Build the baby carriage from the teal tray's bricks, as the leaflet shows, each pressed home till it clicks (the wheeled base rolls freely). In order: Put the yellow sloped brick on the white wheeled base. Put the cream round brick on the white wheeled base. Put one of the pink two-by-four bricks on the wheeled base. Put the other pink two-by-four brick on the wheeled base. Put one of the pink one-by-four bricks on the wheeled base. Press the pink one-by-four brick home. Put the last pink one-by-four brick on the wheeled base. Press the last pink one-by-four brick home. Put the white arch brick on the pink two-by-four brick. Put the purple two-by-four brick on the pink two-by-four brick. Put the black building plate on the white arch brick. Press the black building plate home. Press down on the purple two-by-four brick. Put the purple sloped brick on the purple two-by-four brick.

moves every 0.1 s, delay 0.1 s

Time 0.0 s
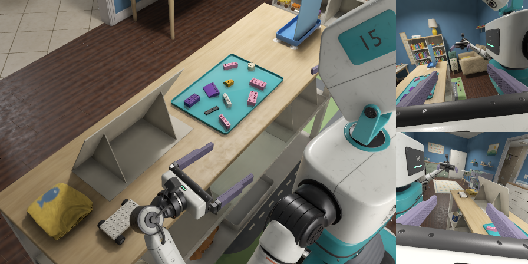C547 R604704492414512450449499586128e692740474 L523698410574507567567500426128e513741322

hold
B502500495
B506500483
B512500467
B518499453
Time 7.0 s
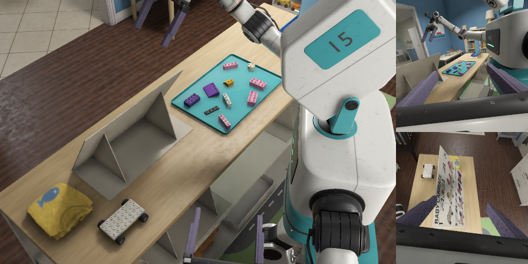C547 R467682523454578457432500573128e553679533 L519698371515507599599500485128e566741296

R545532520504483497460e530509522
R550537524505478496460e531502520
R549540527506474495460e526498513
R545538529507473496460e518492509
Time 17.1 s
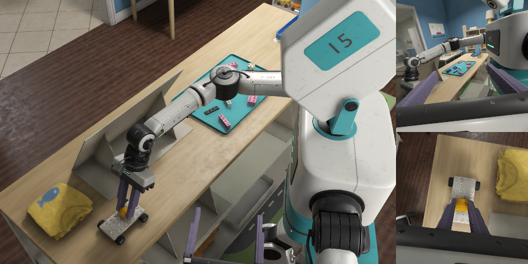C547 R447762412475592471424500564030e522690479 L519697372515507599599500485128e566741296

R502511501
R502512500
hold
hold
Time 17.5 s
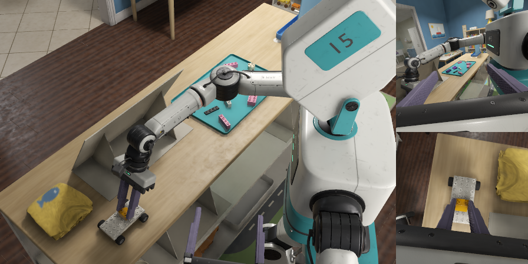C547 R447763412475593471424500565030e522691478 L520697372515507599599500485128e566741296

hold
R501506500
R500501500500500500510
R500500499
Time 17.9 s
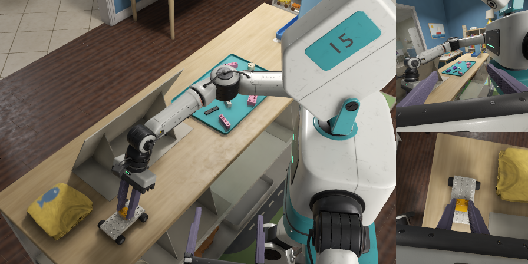C547 R447763412475593471424500565030e522691479 L519698371515507599599500485128e566741296

hold
hold
hold
hold
R500489501
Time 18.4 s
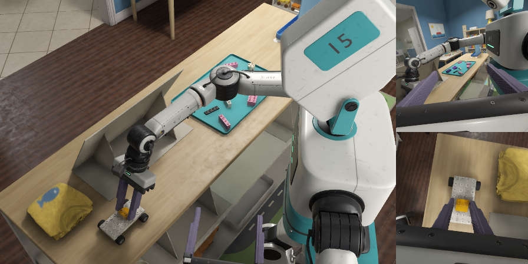C547 R447763412475593471424500565040e522691479 L519697371515507599599500485128e566741296

R503478503500501500500
R515473515500504500500
R530476528499508500500e511473550
R539484540499511500500
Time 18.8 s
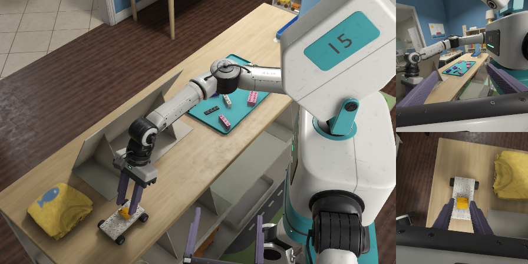C547 R452754416473592472427499568040e524682491 L519698371515507599599500485128e566741296

R543493546499513500507
R543499548499515500500
R541500550499516500500
R539501552500517500500
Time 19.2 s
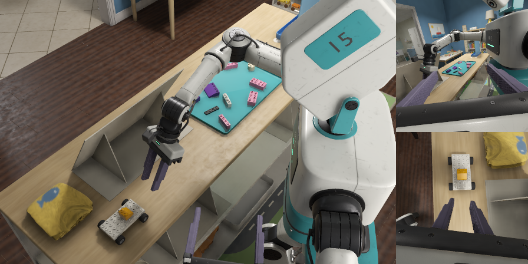C547 R470750436466591477442499582047e536675515 L519698371515507599599500485128e566741296

R538502553500518500500
R536501554499519500500e540495539
R535501556499520500500
R533501558500521501500
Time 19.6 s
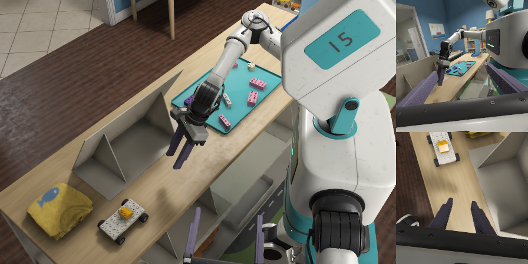C547 R486750458459590485466500594047e554674533 L519697371515507599599500485128e566741296

R532501559500522501500
R531501559500523501500e552508527
R530501560501523501500e553509522
R529501561501523501500e556512518
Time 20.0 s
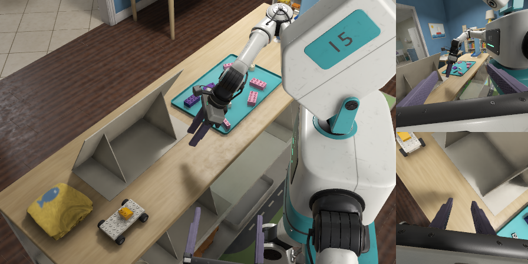C547 R500750483454589499499501600047e578678545 L519697371515507599599500485128e566741296

R529501562501523501500
R528501562501524501500
R528500563501524501500
R528500563502523501500
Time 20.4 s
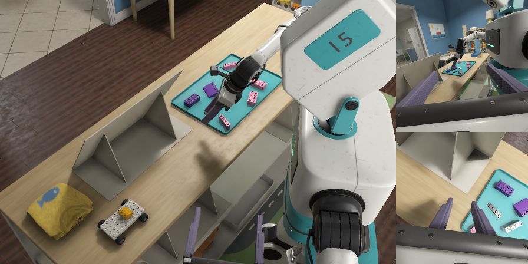C547 R513750510455588515533501595047e603686548 L519697371515507599599500485128e566741296

R528500563502523501500
R529501563502523501500
R529501562502523501500e537516489
R528500561502522501500
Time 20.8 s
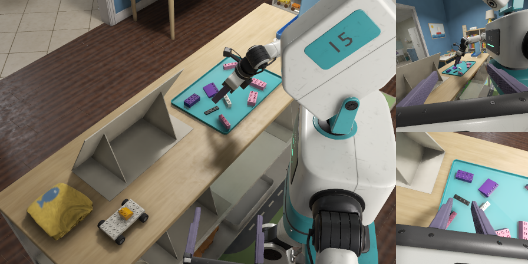C547 R525750536461587531562500578047e623694545 L519697371515507599599500485128e566741296

R528500561502521501500
R529500561502520501500
R529499560502520501500e518509491
R530500559502519500500e513509493
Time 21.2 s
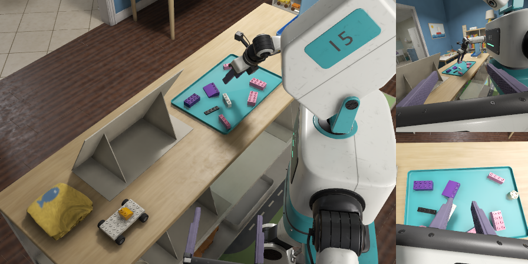C547 R538750563470585543583501555047e633698540 L519698371515507599599500485128e566741296

R530500559502517500500e510506494
R531502558502516500500e509503495
R531506556502515501500e506502496
R528516550502513500500e503502498
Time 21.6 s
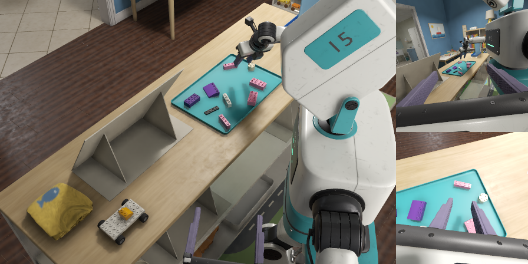C547 R552751588482584551595500532047e637700537 L519697371515507599599500485128e566741296

R524525541502511500500
R515526525502508500500
R506522511501504500500
R501513503501502500500
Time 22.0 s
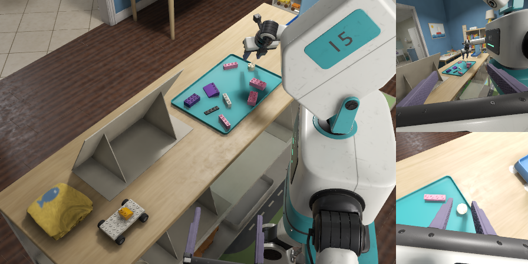C547 R561761603490583554598500518047e637700538 L519697372515507599599500485128e566741296

hold
R499500499
hold
R500501499500499500500
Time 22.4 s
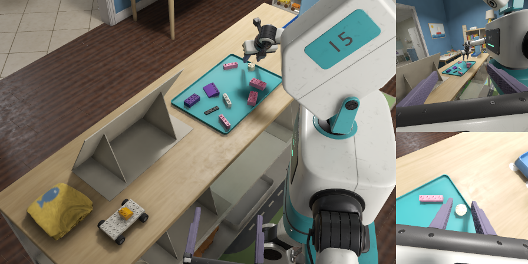C547 R561763603491583555599500517047e636699538 L519698371515507599599500485128e566741296

R500505498500498500500
R501509496500498500500
R501510497
R500510499500499500500
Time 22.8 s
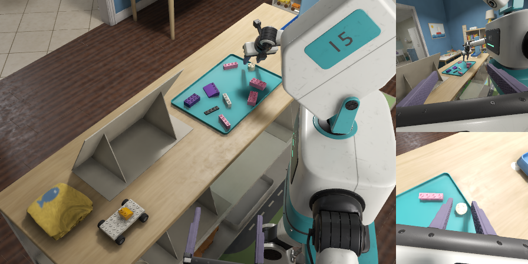C547 R561766602490583555598500519047e637699537 L519698371515507599599500485128e566741296

R500506500
hold
hold
R500500500500500500460
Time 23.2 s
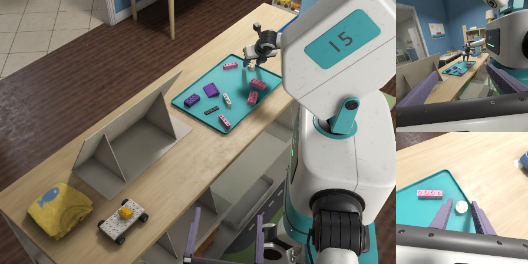C547 R561768602489583555598500520047e637699538 L519698371515507599599500485128e566741296

R500500500500500500460
R500500500500500500460
hold
R500500500500500500460
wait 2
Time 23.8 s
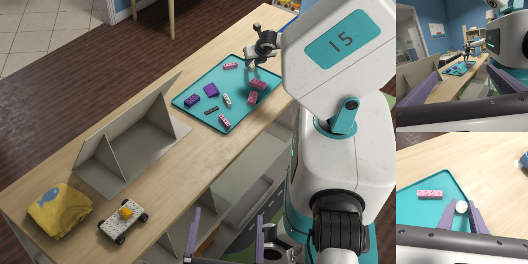C547 R561768602489583555598500520030e637699537 L519698371515507599599500485128e566741296

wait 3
R500489500e503503498
R499475498e502505498
R493463489500497500500
R486457477500493500500
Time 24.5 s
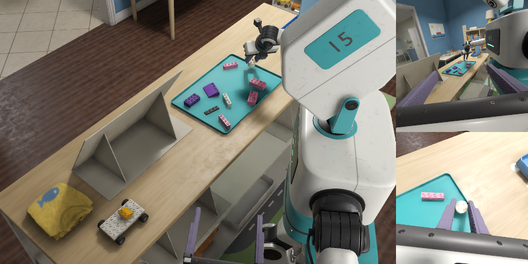C547 R560758600488583555598500522030e638700537 L519698372515507599599500485128e566741296

R477465463500490500500
R469479451499488500500e494498504
R465491444499486499500e488498507
R465497442500485499500e487496508
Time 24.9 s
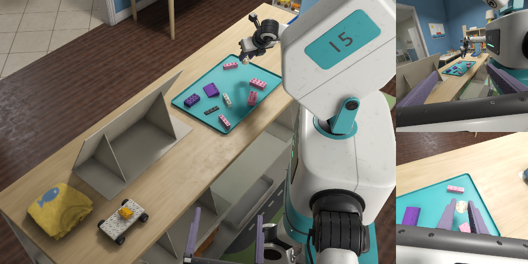C547 R548747581479583552592500538030e636699538 L519698372515507599599500485128e566741296

R465500440500484500500e485494509
R465501440499482501500e482493509
R466501440499481500500
R466500440499480500500
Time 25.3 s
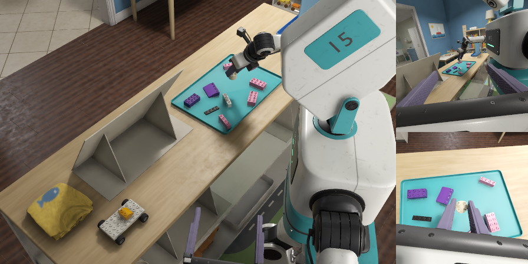C547 R532747555466583545580500561030e628696543 L519697372515507599599500485128e566741296

R466501439499479500500
R467501439499479500500
R467500439499479500500
R467500439499478500500
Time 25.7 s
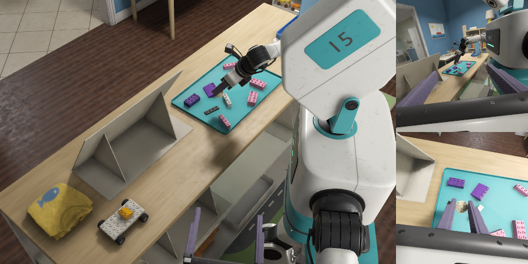C547 R517747529454583532557500582030e611689548 L519698372515507599599500485128e566741296

R467500439500477500500
R467500439500477501500e450480499
R467500439499477500500e450480496
R467499440499477500500e449485491
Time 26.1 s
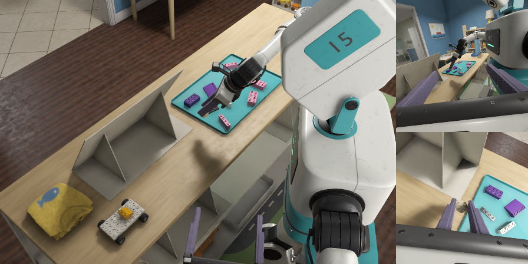C547 R503747502446583515526499597030e588681548 L519698372515507599599500485128e566741296

R468500439499477500500e449486486
R468500439499478501500
R467499440499478501500
R466499440499478500500e454492476
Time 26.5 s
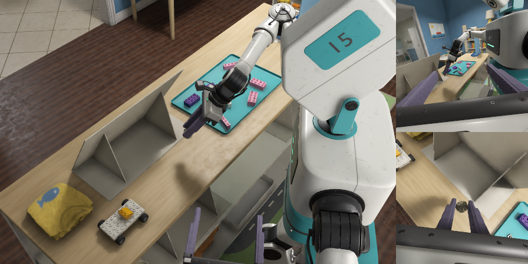C547 R488747476445583496493500600030e566676540 L519698371515507599599500485128e566741296

R465499441500478501500e455491471
R465498442500479501500
R465499443499480501500
R464499443499481501500
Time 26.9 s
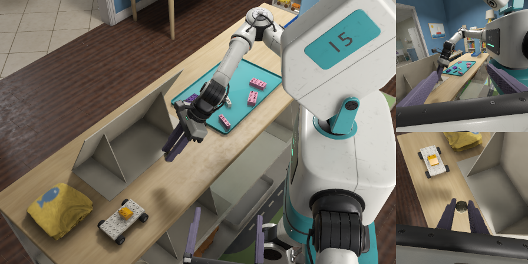C547 R474747450449583479462500592030e546674526 L519698371515507599599500485128e566741296

R463499444499482501500e465502460
R462498445499483501500
R461498446500485501500
R460500448500486501500
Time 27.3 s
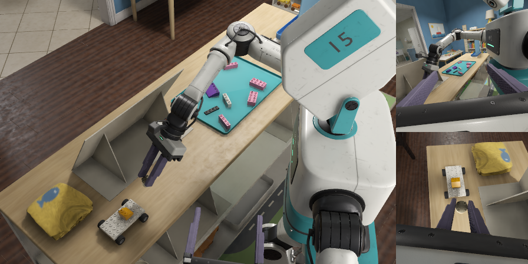C547 R458747425456584467440500580030e531676507 L519698372515507599599500485128e566741296

R461504451499487502500
R464508457499489502500
R473512471500493502500
R484514485500496502500
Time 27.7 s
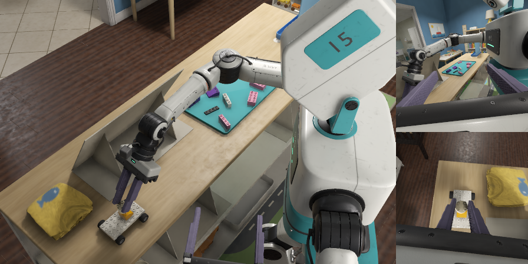C547 R444751406462583459427500568030e523686486 L519698371515507599599500485128e566741296

R491509496
R496503501
hold
hold
